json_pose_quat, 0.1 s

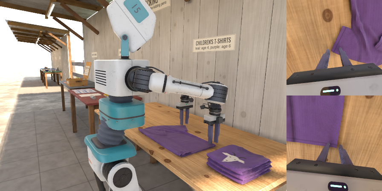R 538 -213 32, 0 0 -100, 100 0 0, 40. L 628 143 32, 0 -1 -100, -100 0 0, 40. Base. Camera -371 -959 506, 49 85 -18, 87 -50 0
{"right": {"position": [0.538, -0.213, 0.032], "rotation": [0.001, 0.706, 0.708, 0.001], "gripper": 0.040}, "left": {"position": [0.628, 0.143, 0.032], "rotation": [0.002, 0.706, -0.708, 0.003], "gripper": 0.040}, "base": [0.000, 0.000, 0.000]}

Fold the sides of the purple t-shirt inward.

{"right": {"position": [0.536, -0.213, 0.024]}, "left": {"position": [0.628, 0.144, 0.024], "rotation": [-0.002, 0.706, -0.708, 0.000]}}
